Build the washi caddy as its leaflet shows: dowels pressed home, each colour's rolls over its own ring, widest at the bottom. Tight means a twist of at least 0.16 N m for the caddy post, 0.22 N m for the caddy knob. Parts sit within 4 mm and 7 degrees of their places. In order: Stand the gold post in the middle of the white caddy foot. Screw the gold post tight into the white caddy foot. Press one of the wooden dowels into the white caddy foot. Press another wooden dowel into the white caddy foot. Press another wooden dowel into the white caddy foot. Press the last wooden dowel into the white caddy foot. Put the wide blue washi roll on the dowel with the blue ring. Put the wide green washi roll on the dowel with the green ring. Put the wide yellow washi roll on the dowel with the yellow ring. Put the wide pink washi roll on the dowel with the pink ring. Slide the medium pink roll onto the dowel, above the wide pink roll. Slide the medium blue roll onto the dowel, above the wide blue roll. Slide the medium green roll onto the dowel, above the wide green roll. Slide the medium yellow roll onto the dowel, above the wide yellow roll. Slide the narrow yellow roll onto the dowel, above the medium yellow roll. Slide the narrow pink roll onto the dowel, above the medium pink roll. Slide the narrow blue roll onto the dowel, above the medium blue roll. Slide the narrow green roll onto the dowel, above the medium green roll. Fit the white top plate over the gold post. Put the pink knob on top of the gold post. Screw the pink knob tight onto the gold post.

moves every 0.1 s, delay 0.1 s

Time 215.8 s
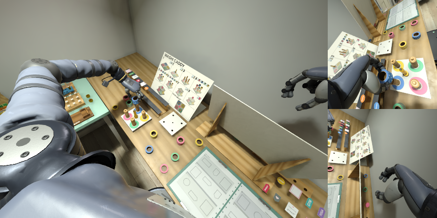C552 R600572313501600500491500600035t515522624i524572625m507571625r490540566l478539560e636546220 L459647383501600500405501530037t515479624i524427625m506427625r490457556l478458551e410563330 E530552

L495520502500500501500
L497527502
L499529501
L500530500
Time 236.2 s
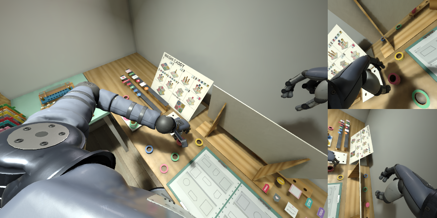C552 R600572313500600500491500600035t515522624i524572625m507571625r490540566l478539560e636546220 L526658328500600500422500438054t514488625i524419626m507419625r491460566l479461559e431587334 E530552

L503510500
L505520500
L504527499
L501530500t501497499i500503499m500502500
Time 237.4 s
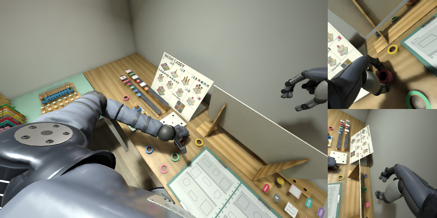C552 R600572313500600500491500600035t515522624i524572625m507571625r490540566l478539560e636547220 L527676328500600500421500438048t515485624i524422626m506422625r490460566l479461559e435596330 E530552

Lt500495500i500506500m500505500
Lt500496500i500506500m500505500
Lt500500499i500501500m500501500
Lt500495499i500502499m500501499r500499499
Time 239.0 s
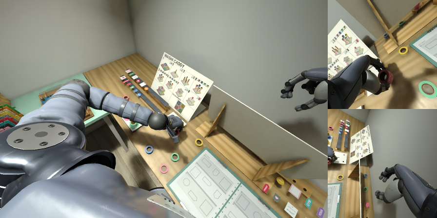C552 R600573313500600500491500600035t515522624i524572625m507571625r490540566l478539560e636547219 L514655335500600501421500438037t515480624i524428625m507427626r490459557l479460552e419579331 E530552

L457464522
L456470522
L454478523m499506498r500498499l500499500
L451487525
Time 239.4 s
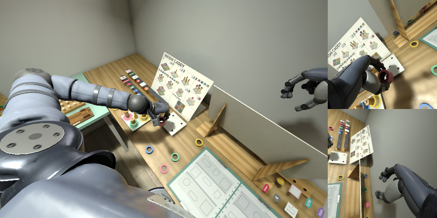C552 R600573313500600500491500600035t515522624i524572625m507571625r490540566l478539560e636547220 L495642345500600500421500438037t515480624i524428625m506427625r490458556l478459551e400564322 E530552

L448494527
L446499528
L445500528
L445501527
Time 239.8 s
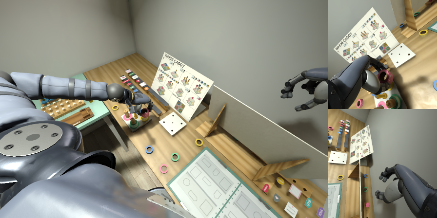C552 R600573313500600500491500600035t515522624i524572625m507571625r490540566l478539560e636547219 L474640355500600500421500438037t515480624i524428625m506428625r490457556l478458551e391557312 E530552

L447504527
L450510526
L454515523
L465515518
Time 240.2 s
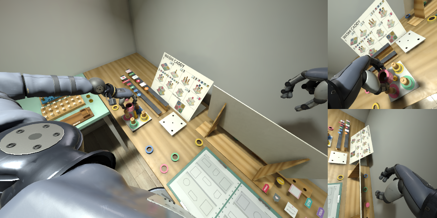C552 R600573313500600500491500600035t515522624i524572625m507571625r490540566l478539560e636547220 L449644368500600500422500438037t515480624i524428625m506428625r490457556l478458551e385553304 E530552

L477513512
L489508505
L497502501
hold
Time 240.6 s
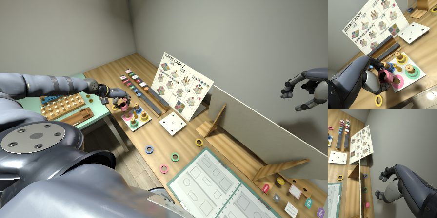C552 R600573313501600500491500600035t515522624i524572625m507571625r490540566l478539560e636547219 L443648371500600500421500438037t515480624i524428625m506428625r490457556l478458551e386553305 E530552

hold
L500500500
hold
L500506500
L500516499
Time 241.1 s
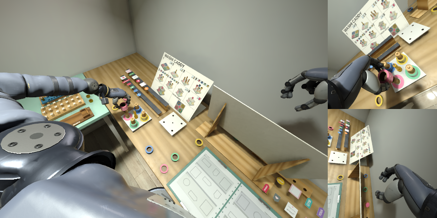C552 R600573313501600500491500600035t515522624i524572625m507571625r490540566l478539560e636547219 L443648371500600500421500438037t515480624i524428625m506428625r490457556l478458551e386553305 E530552

L500525499
L500529499
L500529500
L500529500
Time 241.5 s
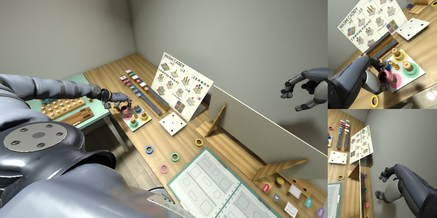C552 R600573313501600500491500600035t515522624i524572625m507571625r490540566l478539560e636547220 L443657371500600500421500438037t515480624i524428625m506428625r490457556l478458551e388557309 E530552

L500527500
L500524500
L500517499t500494499i499503499m500503499
Lt501500500i500501500m500501500
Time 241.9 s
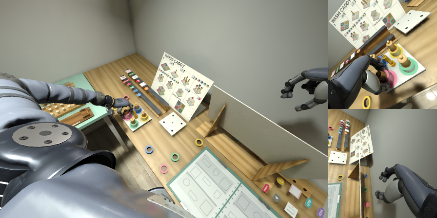C552 R600573313501600500491500600035t515522624i524572625m507571625r490540566l478539560e636547219 L443669371500600500421500438037t515480624i524428625m506428625r490457556l478458551e392563313 E530552

L499501500t500502500i500498500m500499500
Lt500502500i500497500m500497500
Lt500503500i500496500m500495500
Lt500506500i500492500m500493500r500501502l500501501
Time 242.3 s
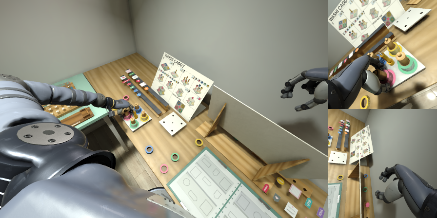C552 R600573313501600500491500600035t515522624i524572625m507571625r490540566l478539560e636547220 L443671371500600500421500438041t515482625i524426625m506426625r490457556l478458551e393564314 E530552

Lt500505500i500494500r500503503l500501503
Lr500501505
Lr500501503l501501505
Lr499499505
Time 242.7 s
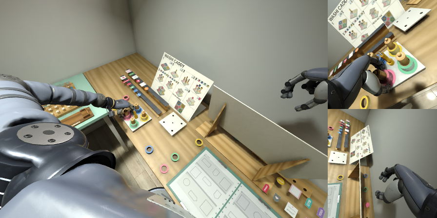C552 R600573313501600500491500600035t515522624i524572625m507571625r490540566l478539560e636547219 L443671371500600500421500438053t515487625i524419625m506419625r490459560l478459554e393564314 E530552

Lr500501505l500500503
Lr500501505l500500502
Ll500500502
hold
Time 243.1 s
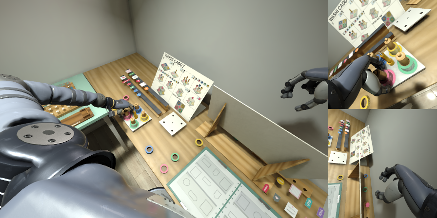C552 R600573313501600500491500600035t515522624i524572625m507571625r490540566l478539560e636547219 L443671371500600500421500438054t515488624i524419625m506419625r490460565l478460558e393564314 E530552

hold
L500488500l501501501
L500475500
L500464500
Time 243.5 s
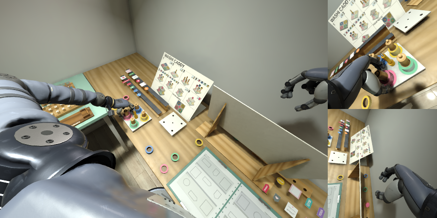C552 R600573313501600500491500600035t515522624i524572625m507571625r490540566l478539560e636547219 L443667371500600500421500438054t515488624i524419625m506419625r490460566l479461559e392563313 E530552

L500460501
L497468510500497500500
L495482521500492499500
L492495533500483499500
